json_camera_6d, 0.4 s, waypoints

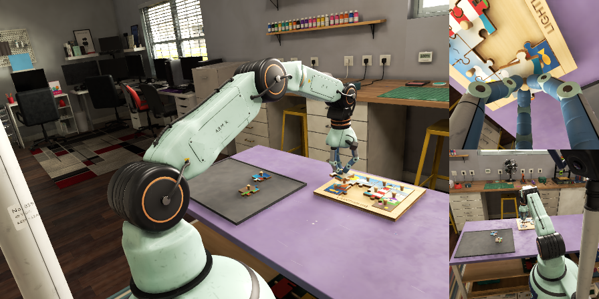R 392 65 1080, 15 92 35, -90 -2 44, 7, tips 0 -10 146, 11 6 147, -11 6 146. Base. Camera 1379, -13 -93 -34
{"arm": {"position": [0.392, 0.065, 1.080], "rotation": [-0.411, 0.380, -0.829, -0.899, -0.021, 0.437], "gripper": 0.007, "thumb": [0.000, -0.010, 0.146], "index": [0.011, 0.006, 0.147], "middle": [-0.011, 0.006, 0.146]}, "base": [0.000, 0.000, 0.000]}

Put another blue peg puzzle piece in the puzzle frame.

{"arm": {"position": [0.448, 0.089, 1.071], "rotation": [-0.165, 0.380, -0.910, -0.975, 0.075, 0.209], "gripper": 0.000, "thumb": [0.000, -0.006, 0.144], "index": [0.004, 0.002, 0.143], "middle": [-0.004, 0.002, 0.143]}, "base": [0.000, 0.000, 0.000]}
